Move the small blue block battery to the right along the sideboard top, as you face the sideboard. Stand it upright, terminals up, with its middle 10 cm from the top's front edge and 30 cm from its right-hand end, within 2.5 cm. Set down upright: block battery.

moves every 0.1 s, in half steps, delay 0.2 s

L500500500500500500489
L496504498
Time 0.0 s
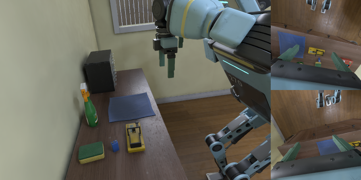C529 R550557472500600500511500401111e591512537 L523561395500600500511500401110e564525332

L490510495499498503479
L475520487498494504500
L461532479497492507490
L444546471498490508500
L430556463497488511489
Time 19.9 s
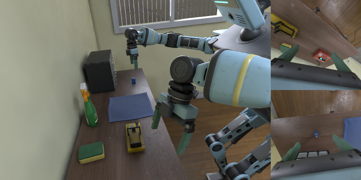C529 R487599515499600500523500403110e557565538 L513593338470594483549499413110e584539293

hold
hold
hold
hold
hold
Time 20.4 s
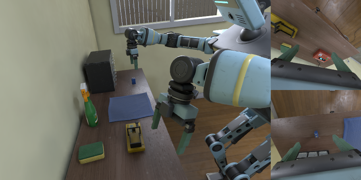C529 R487599515499600500523500403110e557565538 L513593338470594483549499413110e584539293

done
